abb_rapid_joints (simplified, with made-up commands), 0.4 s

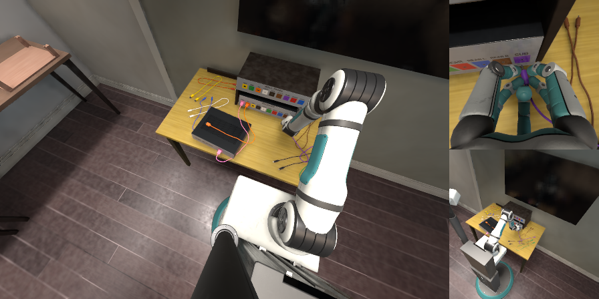R joints -6 52 111 21 -31 137, 694 25 816, 72 -10 -69, -64 -49 -59, 23, tips 0 -22 147, 21 -7 147, 10 11 147, 12 -17 93, -7 -3 142. Torso joints 714. Base. Camera -1 210 1637, 39 16 -91, 37 -93 0
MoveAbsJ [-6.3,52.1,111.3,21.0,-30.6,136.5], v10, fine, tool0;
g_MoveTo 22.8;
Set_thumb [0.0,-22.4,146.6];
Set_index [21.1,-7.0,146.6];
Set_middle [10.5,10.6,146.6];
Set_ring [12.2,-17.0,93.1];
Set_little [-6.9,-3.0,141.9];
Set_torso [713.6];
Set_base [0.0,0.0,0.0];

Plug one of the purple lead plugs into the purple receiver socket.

MoveAbsJ [-9.0,53.9,107.5,36.2,-30.5,129.1], v200, fine, tool0;
g_MoveTo 7.6;
Set_thumb [0.0,-22.8,146.5];
Set_index [20.8,-7.4,146.7];
Set_middle [-1.7,-1.3,136.9];
Set_ring [12.0,-16.7,93.6];
Set_little [4.9,6.4,131.7];
